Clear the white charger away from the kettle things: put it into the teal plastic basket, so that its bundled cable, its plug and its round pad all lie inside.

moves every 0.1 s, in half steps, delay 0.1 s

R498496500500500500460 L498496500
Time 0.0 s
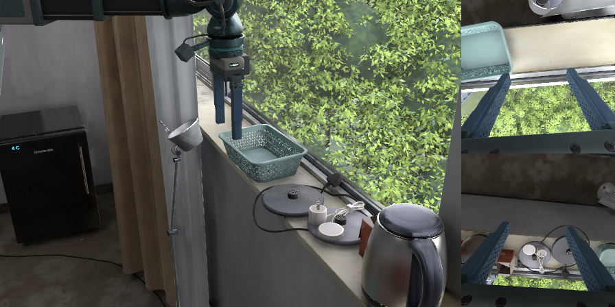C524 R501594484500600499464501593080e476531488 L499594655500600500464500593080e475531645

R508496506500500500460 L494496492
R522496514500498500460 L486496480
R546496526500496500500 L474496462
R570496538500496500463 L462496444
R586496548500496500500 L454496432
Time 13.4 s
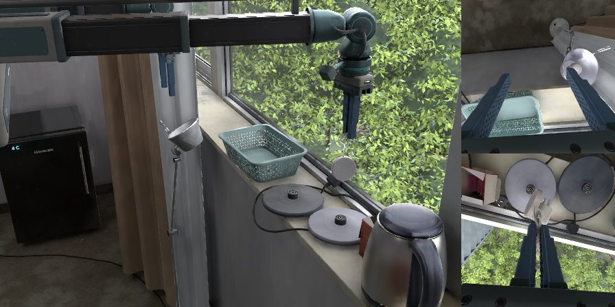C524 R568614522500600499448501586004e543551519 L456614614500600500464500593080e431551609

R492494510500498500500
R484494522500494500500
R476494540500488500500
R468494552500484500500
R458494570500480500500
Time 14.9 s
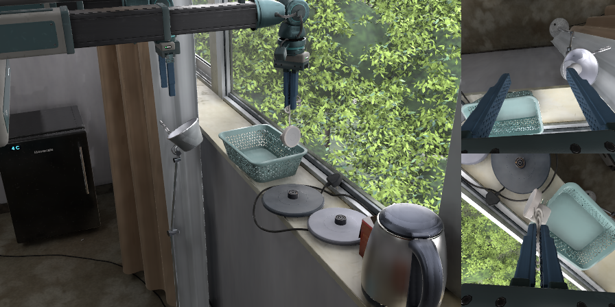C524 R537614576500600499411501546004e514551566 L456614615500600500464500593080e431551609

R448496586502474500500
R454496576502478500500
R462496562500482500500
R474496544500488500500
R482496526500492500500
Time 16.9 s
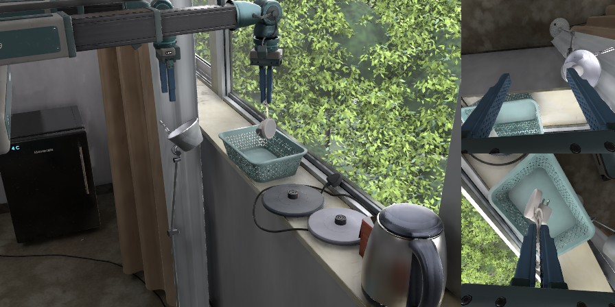C524 R525621596500600499404501528004e504558584 L456621615500600500464500593080e431558609

R498554500e500546500 L498556498e500546500
R498556500e500544500 L498556500e500544500
R498554500e500544500 L498554500e500544500
R498554500e500544500 L498556500e500544500
R498554498e500546500 L498556500e500546500
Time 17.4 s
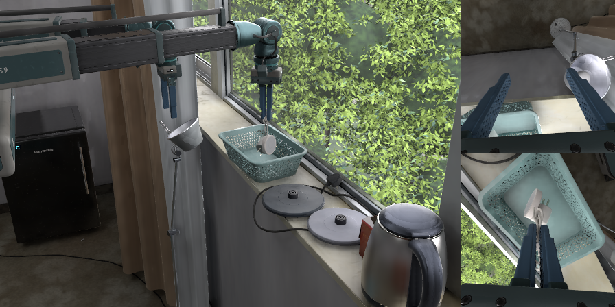C524 R526633596500600499404501528004e504570584 L456633615500600500464500593080e431570609

R498554498e500546500 L498556500e500546500
R498554498e500546500 L496554498e500546500
R498554500e500546500 L498556498e500546500
R498554500e500546500 L498554498e500546500
R498548500e500546500 L498550500e500546500
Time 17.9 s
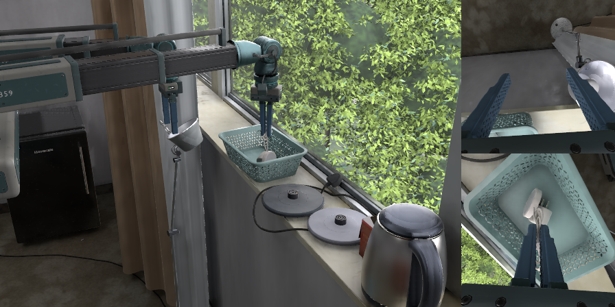C524 R525646596500600499404501528004e504583584 L456646615500600500464500593080e431583609

R498536500e500540500 L498538500e500540500
R498520500e500524500 L498520500e500524500
hold
R498494498
hold
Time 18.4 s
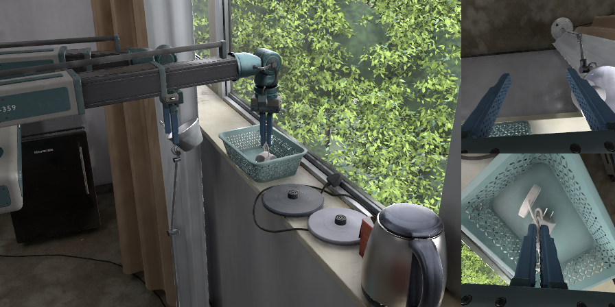C524 R525651596500600499404501528004e504588584 L456651615500600500464500593080e431588609

hold
R498496502
R492496514
R484496530
R474496554
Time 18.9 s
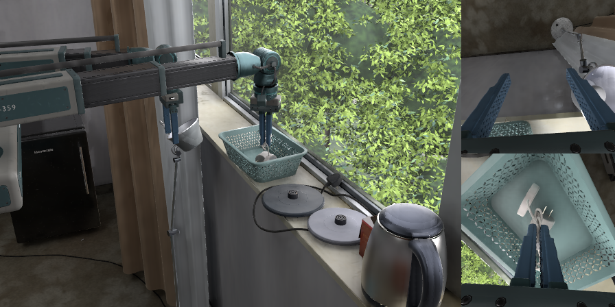C524 R524651599500600499404501528004e503588586 L456651615500600500464500593080e431588609

R468496570
R472496562
R480496542
R488496520
R494496506
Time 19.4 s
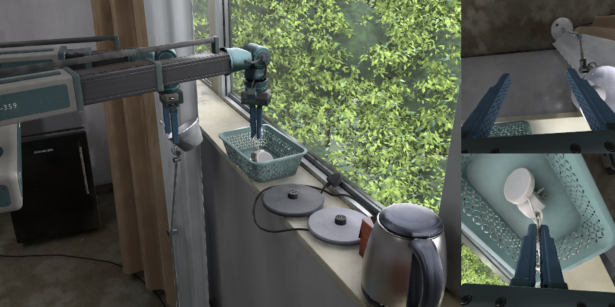C524 R518651612500600499404501528004e498588598 L456651615500600500464500593080e431588609

hold
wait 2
L498498500
R498506498e500510500 L498506498e500510500
R498522500e500526500 L498522498e500526500
R500532500e500536500 L500534500e500536500
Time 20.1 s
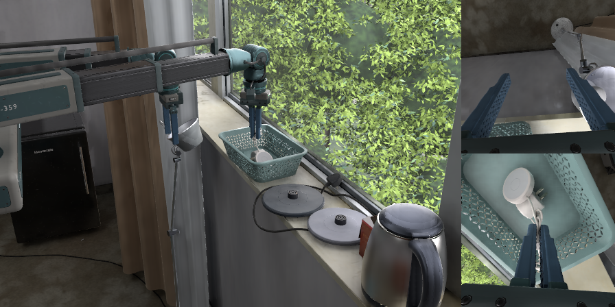C524 R518654612500600499404501528004e498591598 L456654615500600500464500593080e431591609

R500530500e500534500 L500532500e502534500
R498516498e500520500 L498518500e500520500
hold
hold
hold
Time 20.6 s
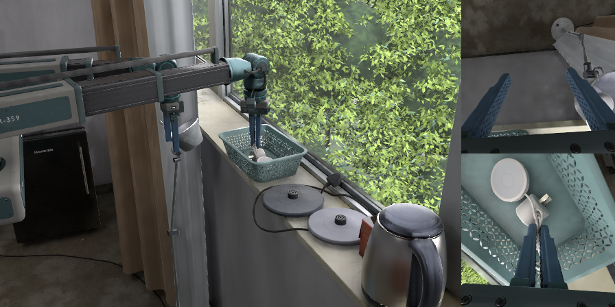C524 R518658612500600499404501528004e498595598 L456658615500600500464500593080e431595609

hold
R498496500500500500536
hold
hold
hold
hold
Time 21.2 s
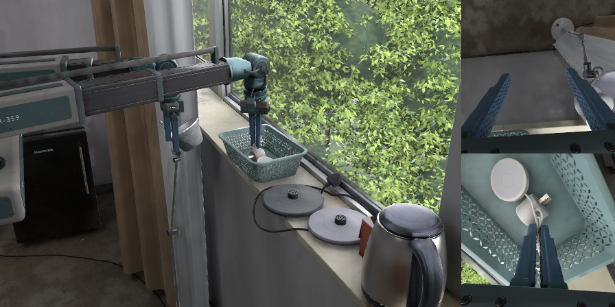C524 R518658612500600499404501528018e498595598 L456658615500600500464500593080e431595609

hold
hold
hold
hold
hold
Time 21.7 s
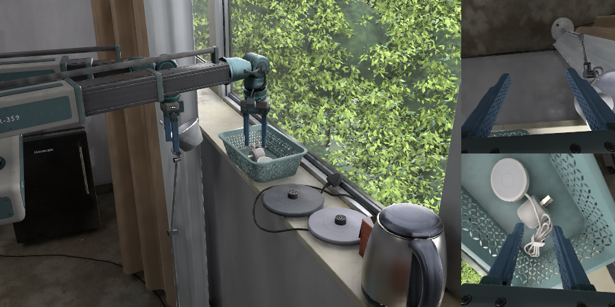C524 R518658612500600499404501528040e498595598 L456658615500600500464500593080e431595609

hold
L498496498
R500490498 L498492498
R500480498e500484500 L498480498e500484500
R498464498e500468500 L498464500e500468500
R498450500e500458500 L498450500e502458500
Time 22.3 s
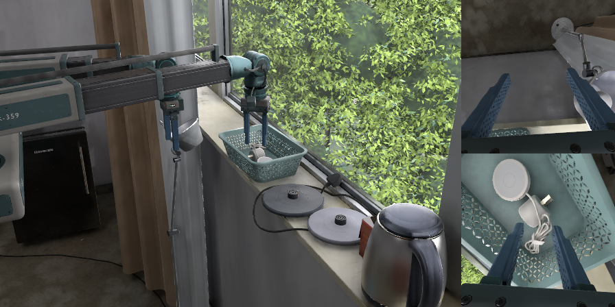C524 R519655612500600499404501528040e498592598 L456655615500600500464500593080e431592609

R498440500e500454500 L498440500e502454500
R498438500e500454500 L500438498e502454500
R498438500e500454500 L500438498e502454500
R498438500e500456500 L498440500e500456500
R498436498e500454500 L498438500e500454500
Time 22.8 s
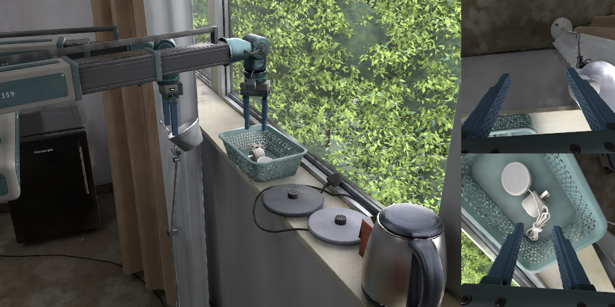C524 R518642612500600499404501528040e498579598 L456642615500600500464500593080e431579609

R498438498e500456498 L498438500e500456500
R498438498e500454500 L498440498e500454500
R498444500e500456500 L498444498e500456500
R498454500e500458500 L498456498e500458500
R498472500e500476500 L498472500e500476500
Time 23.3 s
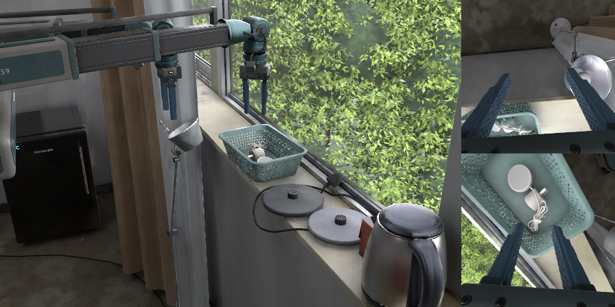C524 R518630612500600499404501528040e498567598 L456630615500600500464500593080e431567609

L498490500
hold
hold
hold
hold
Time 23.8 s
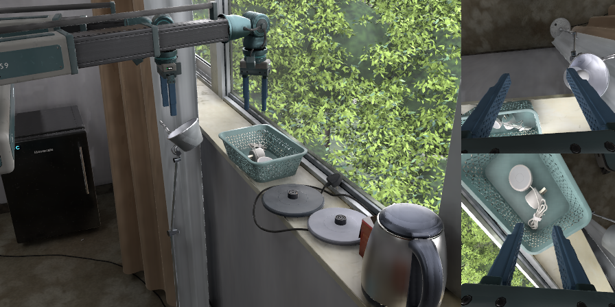C524 R518629612500600499404501528040e498566598 L456629615500600500464500593080e431566609

hold
hold
hold
hold
hold
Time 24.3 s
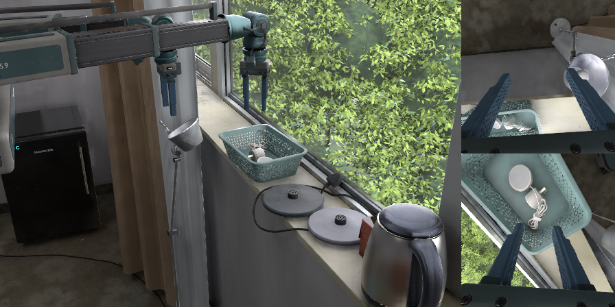C524 R518629612500600499404501528040e498566598 L456629615500600500464500593080e431566609

done
